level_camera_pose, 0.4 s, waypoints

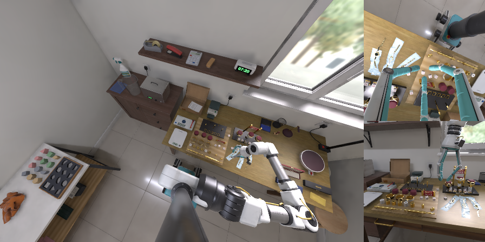R 439 1064 182, -15 99 4, -86 -15 49, 30, tips 0 -21 200, 18 11 199, -19 11 200. Base. Camera 1257, -1 90 43, 100 1 0
R610766295485599504414485549030t500500500i500500500m500500500 B500500500

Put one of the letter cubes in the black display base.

R596772321497600500405497530030i501500500
